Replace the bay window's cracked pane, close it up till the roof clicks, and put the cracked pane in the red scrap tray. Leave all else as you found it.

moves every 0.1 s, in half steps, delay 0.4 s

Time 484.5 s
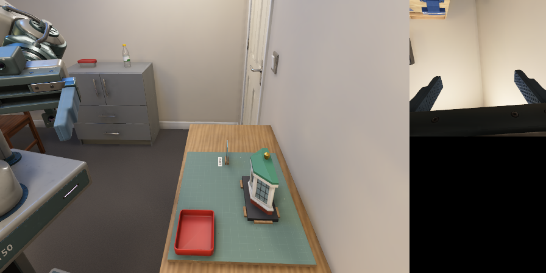C530 R450530297530520407595500531110e357475363

hold
R502502500502500500500
R507510503507502495500
R517522505516504489500
R531536510527506482500
R542550518540510476500
R555564530549514470500
R566576544558518466500
R577584560564524463500
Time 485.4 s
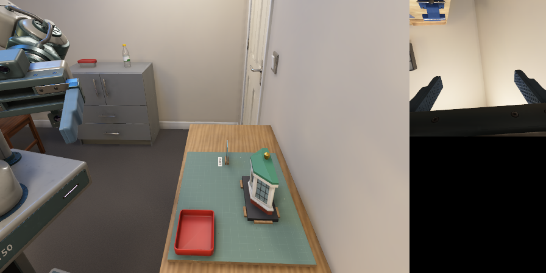C530 R451532297530524408595494529110e359475362

R585586577567532460500
R592590594572538461500e591512484
R595588609572542463500e593518498
R602586631574548463500e600524509
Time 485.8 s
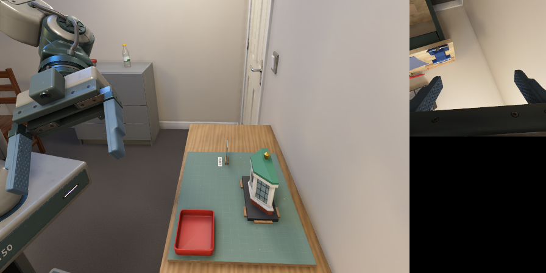C530 R463546304528549418593466512110e370474357

R601580635571552467500e597528513
R594570634566552472500e590532521
R588560633563550477500e581536527
R583552628555548481500e571538531
